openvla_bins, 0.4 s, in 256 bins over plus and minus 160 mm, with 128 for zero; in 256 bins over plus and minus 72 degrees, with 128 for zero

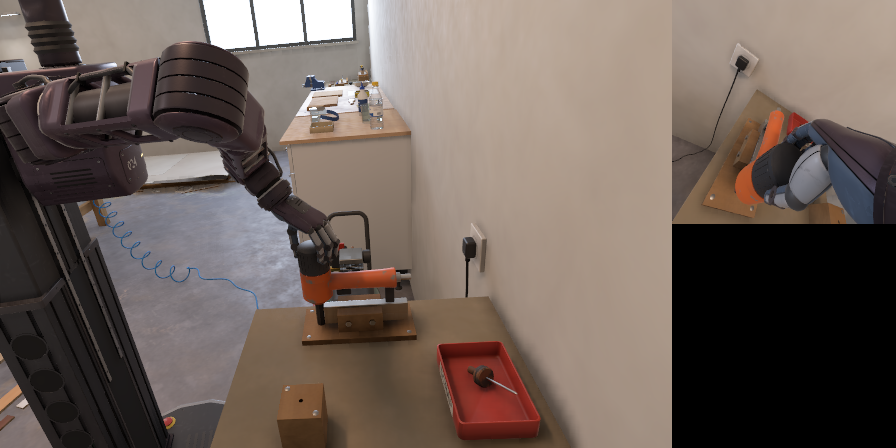R -42 53 750, 8 90 43, 96 5 -28, 48, tips 9 10 104, 19 69 105, 4 72 105, -11 66 102, -23 65 92. Base. Camera 524, -9 -91 -41

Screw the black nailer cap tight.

129 127 127 131 159 141 104 131 128 128 128 128 128 128 127 128 128 128 128 128 128 128 128 128 128
